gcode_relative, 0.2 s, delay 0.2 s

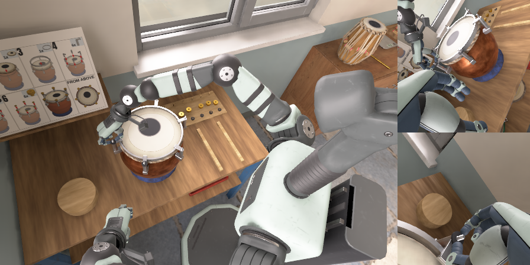R 613 23 268, -1 0 -100, 54 84 0, 7, tips 14 24 91, 15 51 92, 5 37 56, -8 35 50. L 397 242 322, -3 -1 -100, -51 86 0, 43, tips 13 -12 105, 20 -67 105, 5 -67 105, -8 -34 55. Base. Camera 246 316 1012, 13 -54 -83, -90 -42 13

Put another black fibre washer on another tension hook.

T1 G91 G1 X0.0 Y0.0 Z0.0 A0.0 B0.0 C0.0 S12.6
T1 M100 (thumb) 0.0 -2.2 -0.1
T1 M100 (index) 0.0 3.6 0.1
T1 M100 (middle) 0.0 -0.5 1.9
T1 M100 (ring) 0.0 -1.3 2.8
T2 G91 G1 X0.0 Y0.0 Z0.0 A0.0 B0.0 C0.0 S43.1
